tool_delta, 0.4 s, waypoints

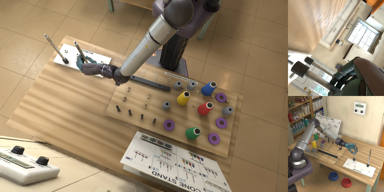R -286 732 459, -51 16 85, -85 4 -52, 9, tips 15 34 124, 22 58 126, 5 58 125, -12 58 122, -27 54 109. Base. Camera 871, 2 94 34, 100 -2 0

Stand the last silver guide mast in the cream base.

R507500501500498501491t499515495i499490496m500497499r500497499l500499500 B500500500
